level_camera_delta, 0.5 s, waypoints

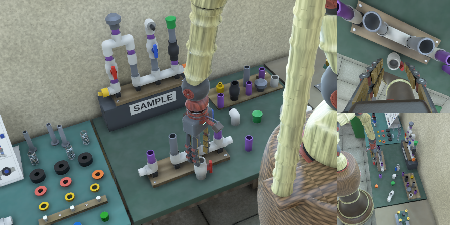R 20 971 914, 1 100 0, 67 0 75, 54. Base. Camera 1087, -6 65 76, 100 9 0

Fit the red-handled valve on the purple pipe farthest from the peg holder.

R500531499500501500488 B500500500
